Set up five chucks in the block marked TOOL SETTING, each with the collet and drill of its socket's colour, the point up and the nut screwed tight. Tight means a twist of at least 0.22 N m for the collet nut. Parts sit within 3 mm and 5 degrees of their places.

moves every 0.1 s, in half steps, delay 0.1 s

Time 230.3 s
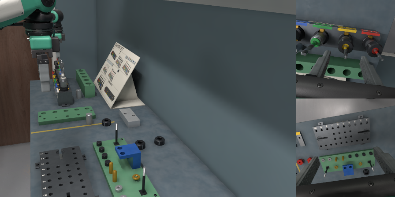C523 R432568416500600499459501591110e386534338 L371596624500600500457500590060e280537629

L582482496500462500500e586480486
L596498496500460500500e598488480
L592506496500460500500e596494476
L580506496502462500500e586496474
L560502498502470498500e566498478
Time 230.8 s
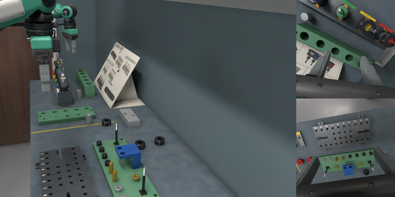C523 R432569416500600499459501591110e386534338 L394593624499600500427499569060e303533624

L538500500500484498500e544500484
L520500500
hold
hold
hold
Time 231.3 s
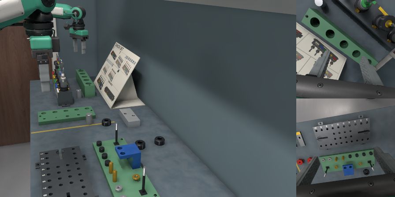C523 R432569416500600499459501591110e386534338 L402594624499600500421499561060e308533622

B501498499
B502492496
B505484491
B508474486
L504496492502500500500 B511465481
